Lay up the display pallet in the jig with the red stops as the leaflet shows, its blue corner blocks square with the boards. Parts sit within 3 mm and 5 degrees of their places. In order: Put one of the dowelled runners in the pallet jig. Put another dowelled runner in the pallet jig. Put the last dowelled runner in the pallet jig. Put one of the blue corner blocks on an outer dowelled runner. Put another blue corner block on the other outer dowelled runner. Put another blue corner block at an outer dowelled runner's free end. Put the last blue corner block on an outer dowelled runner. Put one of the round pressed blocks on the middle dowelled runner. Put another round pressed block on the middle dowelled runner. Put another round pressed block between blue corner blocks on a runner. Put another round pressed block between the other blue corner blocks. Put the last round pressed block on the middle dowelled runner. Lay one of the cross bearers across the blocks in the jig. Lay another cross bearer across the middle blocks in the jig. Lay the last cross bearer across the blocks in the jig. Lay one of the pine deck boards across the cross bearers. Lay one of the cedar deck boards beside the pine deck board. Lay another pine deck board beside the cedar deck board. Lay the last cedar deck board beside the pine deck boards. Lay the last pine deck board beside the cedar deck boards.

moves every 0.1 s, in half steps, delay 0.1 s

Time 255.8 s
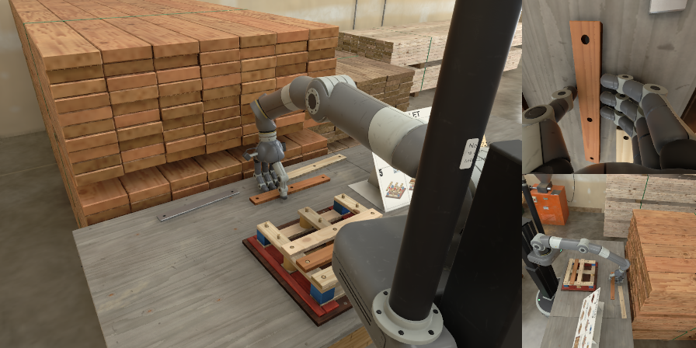C529 R510677539510598483450520584037t500435677i530496667m500496667r470496667e541573467

Rt500519500
Rt500519499i500497499m500498499r500498500
Rt500519499i500495498m500496498r500496499
Rt500519499i500493497m500494497r500494499
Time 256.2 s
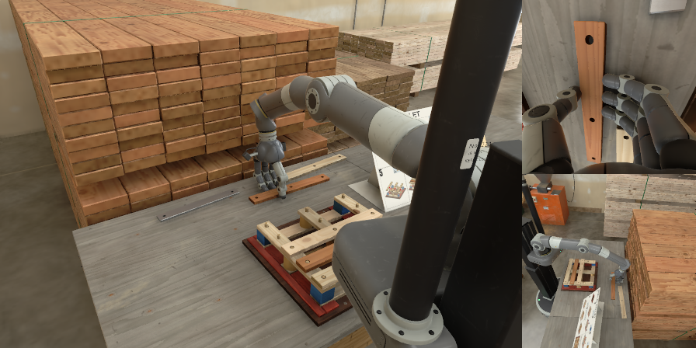C529 R510676539510598483450520584034t500441677i530498668m500498668r470498668e541573467

Rm500493496
Ri500492496r500493497
hold
hold
R500482500
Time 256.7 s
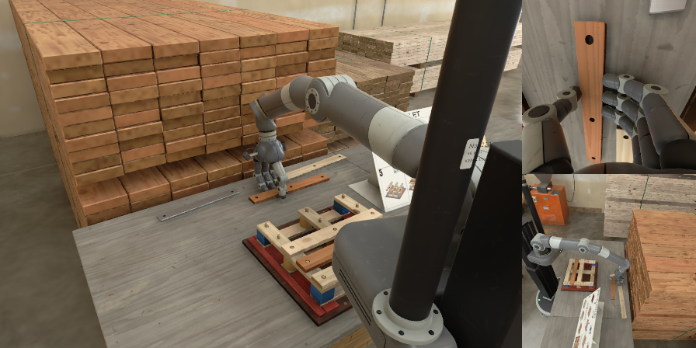C529 R510676539510598483450520584034t500441677i530498668m500498668r470498668e541573467

R501458498
R502428497
R503408488
R505404467499500497500
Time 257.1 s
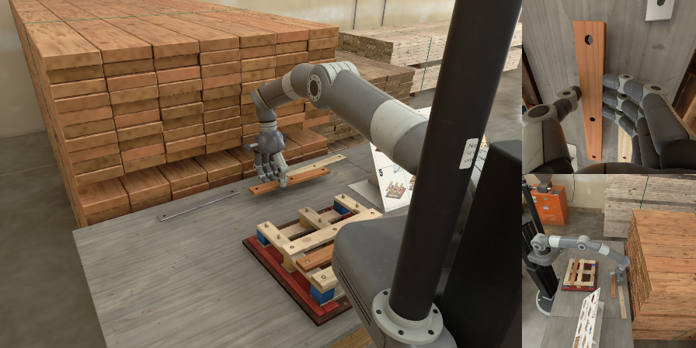C529 R510665539510598483449519584034t500441677i530498668m500498668r470498669e541565466

R510412446498500496500
R513434427
R517460415495500497500
R520480403
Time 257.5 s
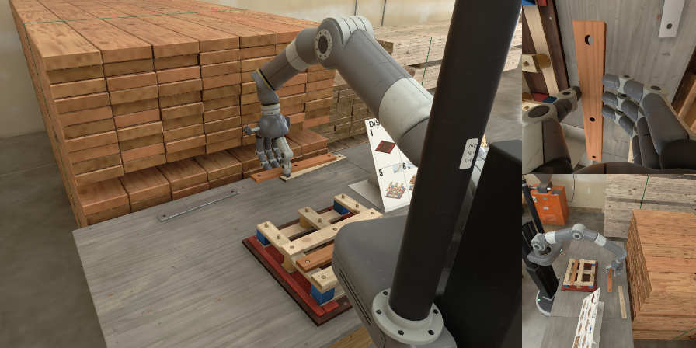C529 R513648525511598483450520584034t500441677i530498668m500498668r470498669e543540458

R522492394496498495500
R523496385495498494500
R521498384
R523500385495500497500
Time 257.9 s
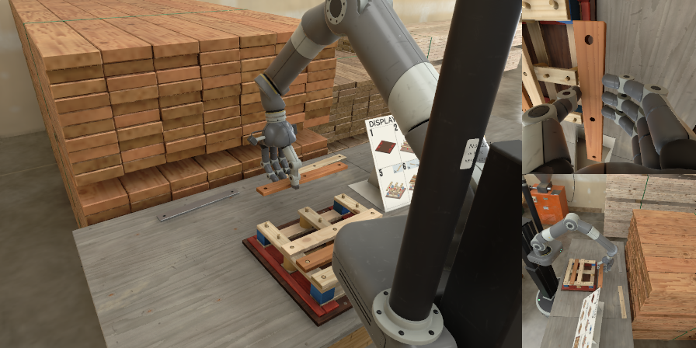C529 R517647501514597481449524583034t500441677i530498668m500498668r470498669e545522447

R523502385493500495500
R521504391
R518512406496498495500
R515520425
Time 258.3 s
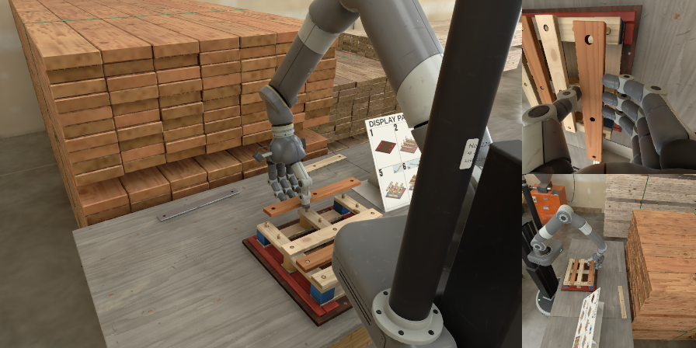C529 R522648477516596479450526582034t500441677i530498668m500498668r470498669e548510436

R509528451497500498500
R506526473
R502512489
hold
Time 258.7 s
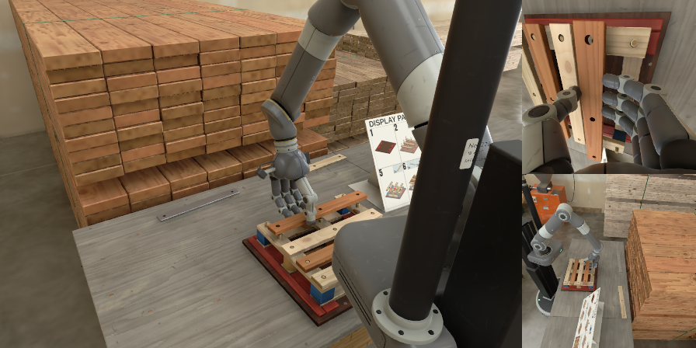C529 R524653467517596477450528582034t500441677i530498668m500498668r470498669e547508433

hold
hold
R502502501
R502508501497500501500
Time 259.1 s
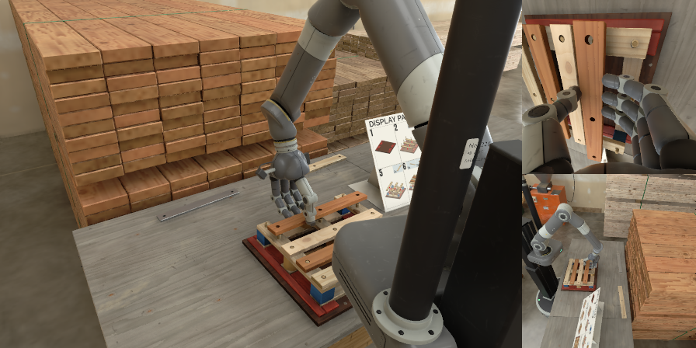C529 R524653467517596477450528582034t500441677i530498668m500498668r470498669e547508433

R502510501496500499500
R502510501496502499500
R501510498
R501508498
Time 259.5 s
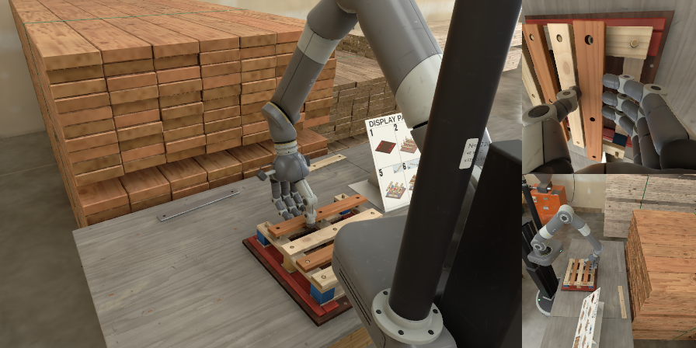C529 R524655467517595474450531581034t500441677i530498668m500498668r470498669e547510435

R500506500
R500506500
R502508501
R502508501
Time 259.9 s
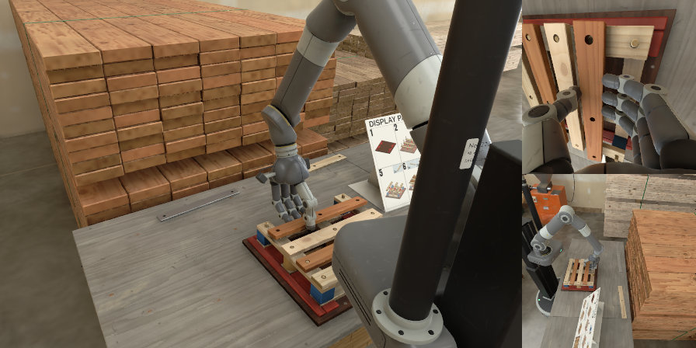C529 R524657467517595474450531581034t500441677i530498668m500498668r470498669e546511436

hold
R500506500
hold
R500504500
hold
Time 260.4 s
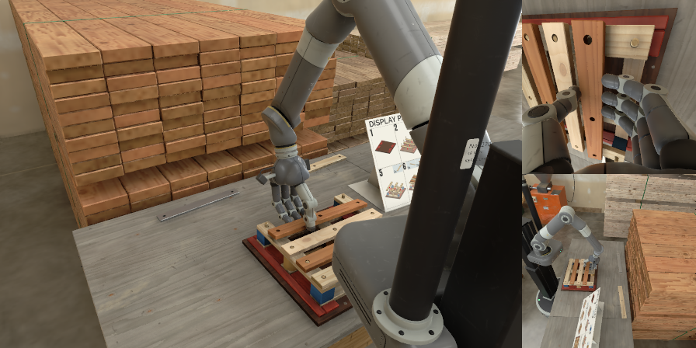C529 R525657467517595474451531581034t500440677i530497668m500498668r470498669e546512437

R500504500501498498500
R499506502501498496500
R499506502501498496500
R500506500
hold
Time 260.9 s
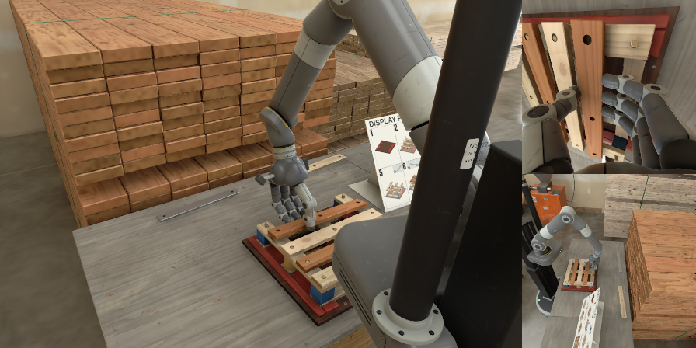C529 R524658467520594474451533581034t500440677i530497667m500497667r470497669e544513437

hold
R499506497
hold
R498506499
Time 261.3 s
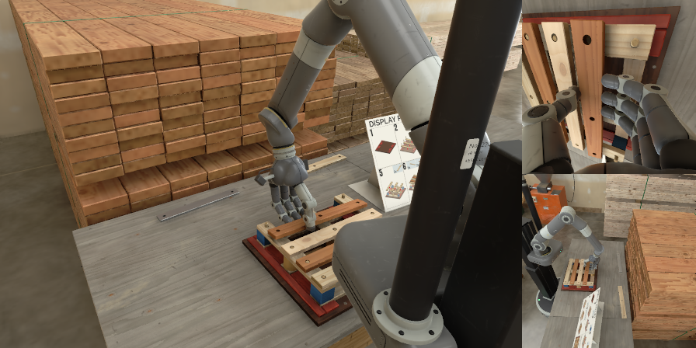C529 R524658467520594474451533581034t500440677i530497667m500497667r470497669e544513437

hold
R500506500
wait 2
Rt500493500i500505504m500505504r500506504
Rt500489499i500507504m500507504r500508504
Rt500488499i500509505m500509505r500509505
Rt500490499i500507504m500506504r500506504
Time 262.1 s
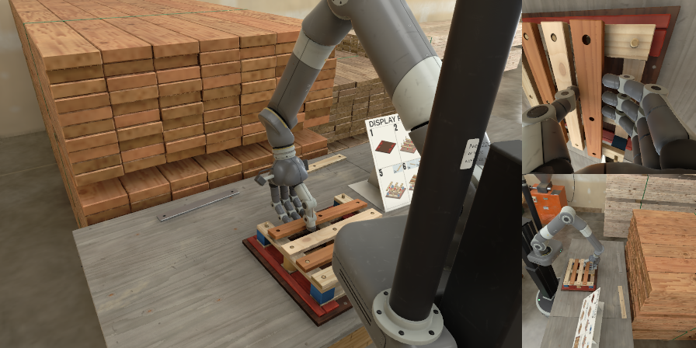C529 R524658467520594474451533580041t500436677i530500670m500500670r470500671e544513437

Rt500501500i500502502m500502502r500506504
Rt500506500i500498500m500498500
Rr500506503
Rr500507503
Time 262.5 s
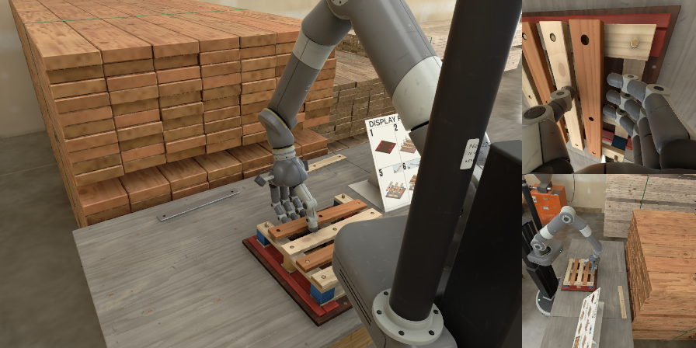C529 R524658467520595475451532581051t500431677i530505673m500505673r470500671e544513437

Rr500507504
Rt500502501r500508504
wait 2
R499474502499502502500
R502450508499506502500
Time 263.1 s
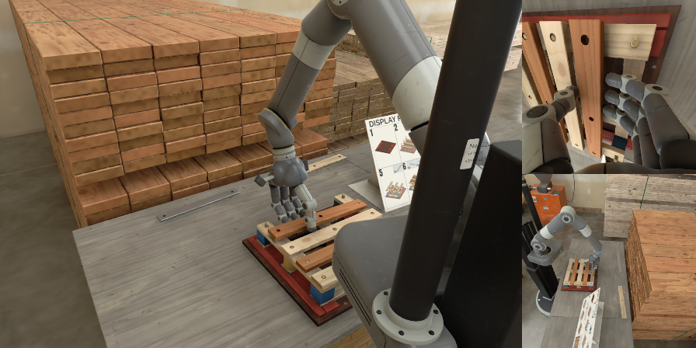C529 R524658467520595474451532581044t500436677i530503672m500503672r470503672e544513437

R509458530500526500500t500501499r500502501
R514478551502546501500t500502499i500500501m500500501r500498500
R517494565501556503500t500502499r500497499
R518498566501558503500t500502499i500501501m500501501r500497499
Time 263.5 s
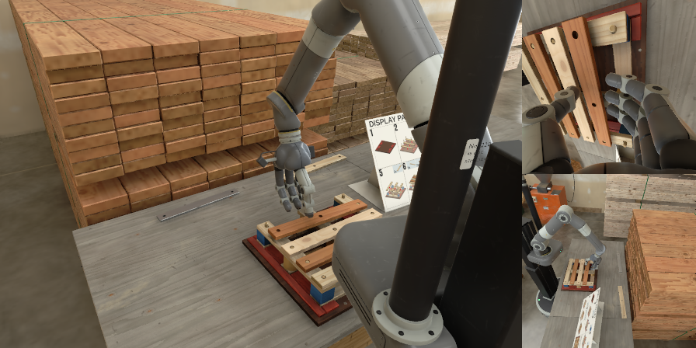C529 R526650475512595471472531591043t500437677i530503673m500503673r470507675e548510436

R518500566502558501500r500498499
R517500565503558499500
R515500566504560501500
R517500565503560502500
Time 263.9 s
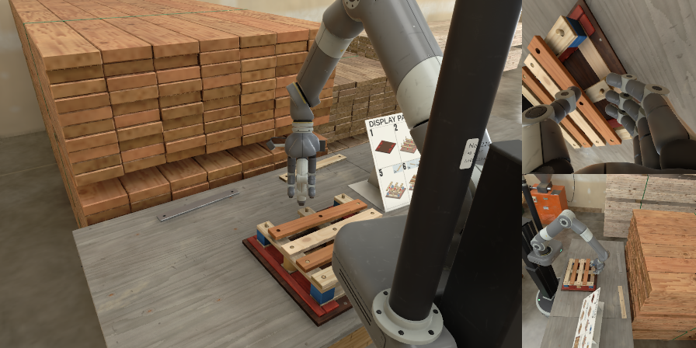C529 R529650488500595470510530595042t500439676i530504673m500504673r470505674e552514443

R518500563504558501500
R515500563503558499500
R515500563503558499500
R517500565504558501500
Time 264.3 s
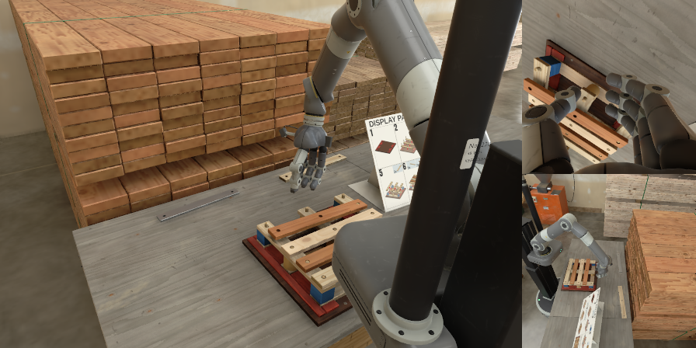C529 R533650504486596475556528578042t500439676i530504673m500504673r470505674e555518448

R518500563506558499500
R516500562504558498500
R513500562503558499500
R513502562503558499500
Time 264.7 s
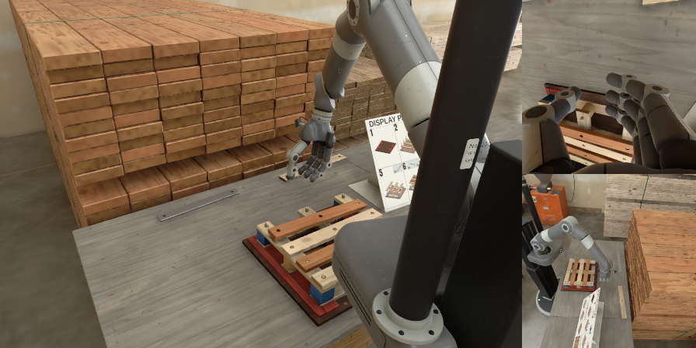C529 R536650519478597486585526546042t500439676i530504673m500504673r470505674e556521451

R515500563502558497500
R513498562502558497500
R513500562504558498500
R515500563502558497500
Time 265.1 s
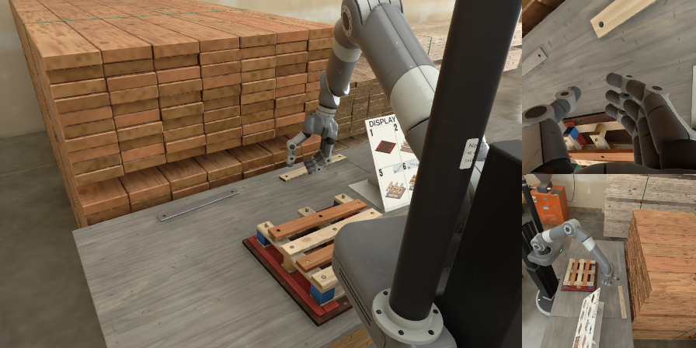C529 R539650532476597495597524509042t500439676i530504673m500504673r470505674e554526454

R513500562502558497500
R510500563502558497500
R513500562502558497500
R513500562501558498500
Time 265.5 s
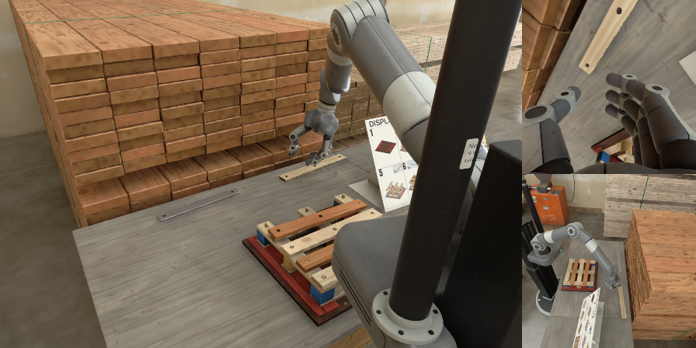C529 R542650548480598508589522460042t500439676i530504673m500504673r470504674e550532457

R513502562499558497500
R512506561501556496500
R507528546501542498500
R504550529501526498500
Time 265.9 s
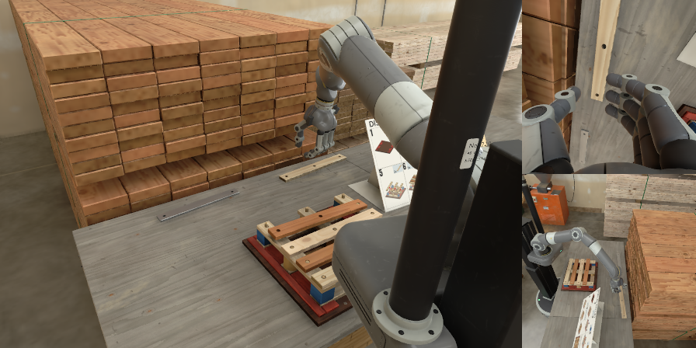C529 R545651562486598514565520426042t500439676i530504673m500504673r470504674e546543461

R505558513503514499500
R501550503
R501528498
hold
